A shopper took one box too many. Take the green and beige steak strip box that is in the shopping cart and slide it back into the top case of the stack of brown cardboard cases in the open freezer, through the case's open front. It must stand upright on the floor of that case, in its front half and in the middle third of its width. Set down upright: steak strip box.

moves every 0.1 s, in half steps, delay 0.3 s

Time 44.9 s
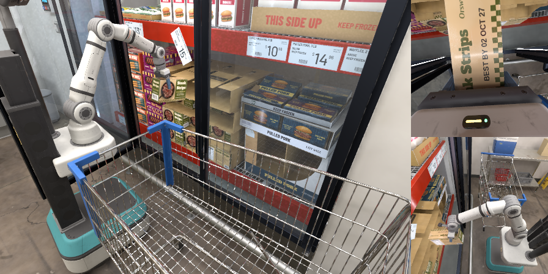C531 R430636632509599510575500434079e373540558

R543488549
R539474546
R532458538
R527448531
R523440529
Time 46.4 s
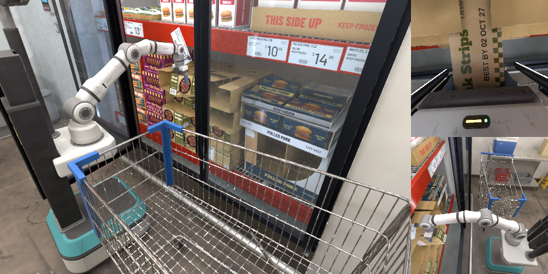C531 R456638662510599512575500434079e393571582

R529516531513500487500
R518512522
R511514513507500495500
R504508504
R500506502
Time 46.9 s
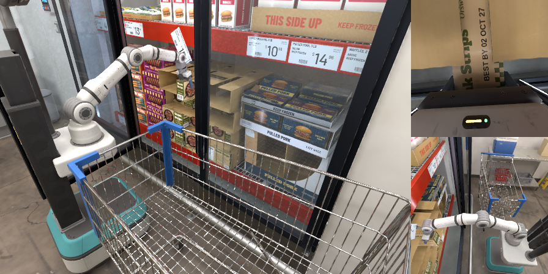C531 R465647672523594526575500434079e395577585

hold
hold
hold
hold
hold
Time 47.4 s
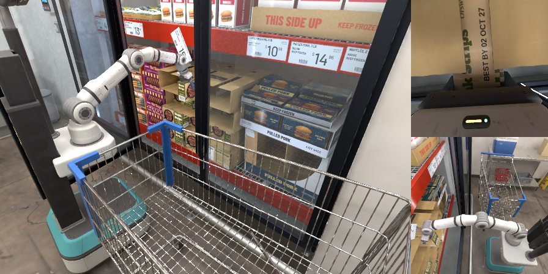C531 R467649674525593527575499433079e396579586

R500512502500500502520
hold
hold
hold
hold
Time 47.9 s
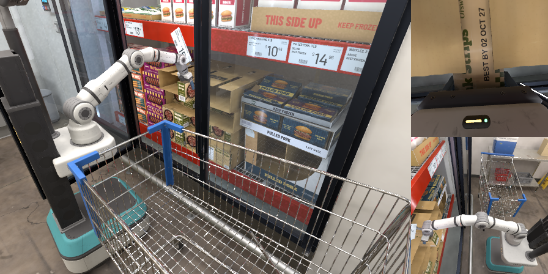C531 R467650674525593527575499433082e396579586

R498500496
R495498491
R484494480498500500500
R469492467
R457488451
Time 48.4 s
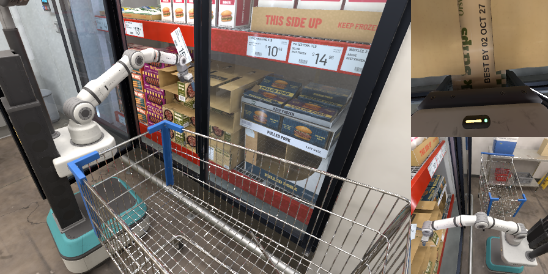C531 R467651674524593527575500434099e396580586

R448486438500500498460
R445488434502500496460
R444492438502500496460
R457508451505500494460
R471526467507500495460
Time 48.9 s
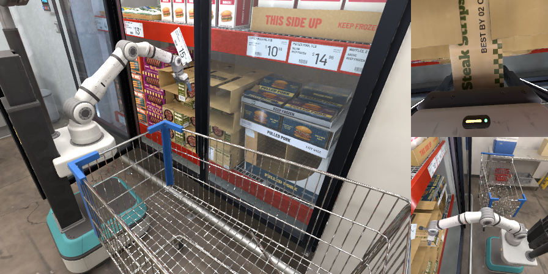C531 R458649664525593527575499434099e390565579

R486540482509500495460
R497546494509500495466
R502546502509500493500
R507544509509500493500
R514532518509500495500
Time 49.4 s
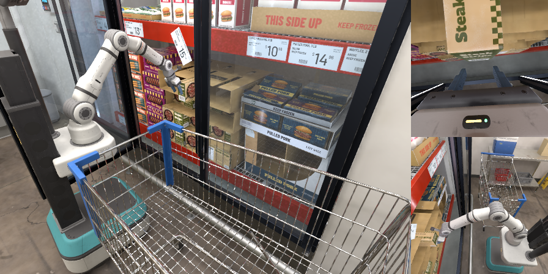C531 R448653653529590532575499434058e383553571

R523520527506500497500
R527508531506500497500
R529502533505500494500
R531498533505500494500
R532498538507500495500
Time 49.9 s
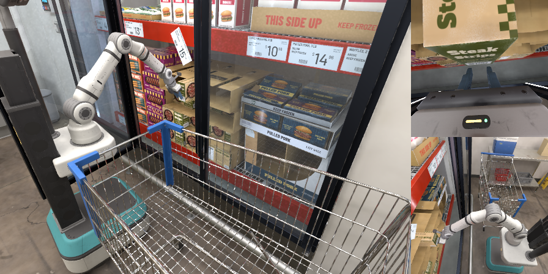C531 R451663656534586539575500434033e386558574

R532498538507500495500
R532498538507500495500
R532500538507500495500
R534498536507500495500
R534498536507500493500
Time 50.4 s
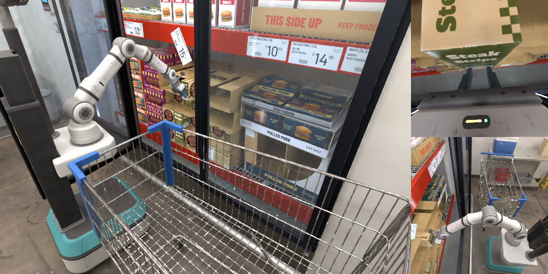C531 R458663664537583542575500434033e389564578

R530498535507500493500
R530500535507500495500
R527500533507500495500
R522498524
R510498515
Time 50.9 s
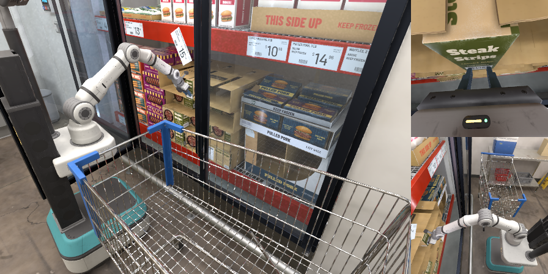C531 R466663673540579546575500434033e393571582

hold
hold
hold
hold
R500500498
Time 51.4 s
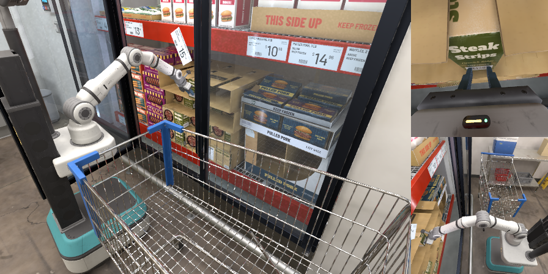C531 R470663678542577548575500434033e395576584

R495498493500500502540
R484494482498500504540
R469490467496500504540
R455482449493500505540
R443478434491500507540
R435474427491500507540
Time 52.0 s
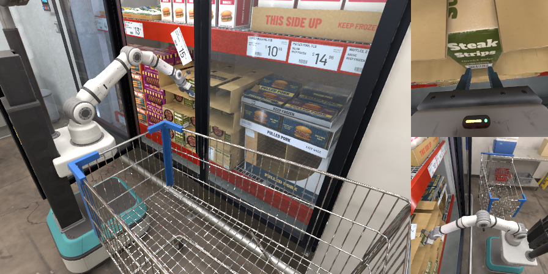C531 R469663676541578547575501434043e394574584

R435476429491500507540
R448480440493500507500
R463486456495500506500
R479494474
R489498489498500502500
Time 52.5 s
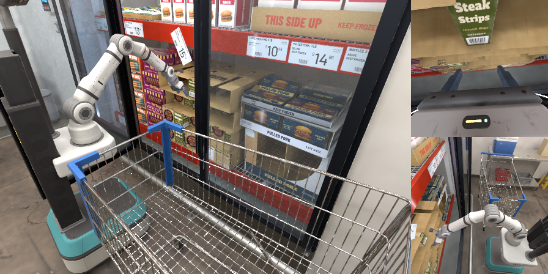C531 R455657660537583542575500434088e386557574

R496500496
hold
hold
hold
hold
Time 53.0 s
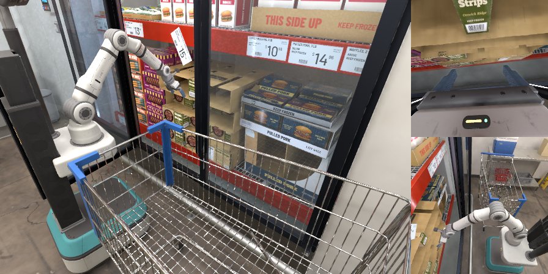C531 R449656654535585540575501434110e383552570

hold
hold
hold
hold
hold
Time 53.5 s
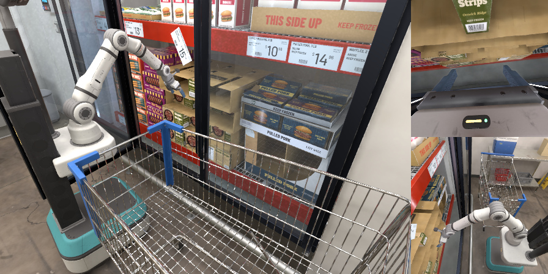C531 R449656654535585540575501434110e383552570

hold
hold
hold
hold
hold
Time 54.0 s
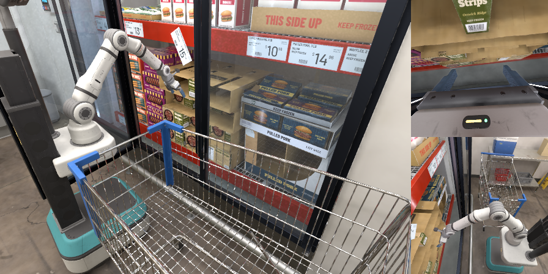C531 R449656654535585540575501434110e383552570

done
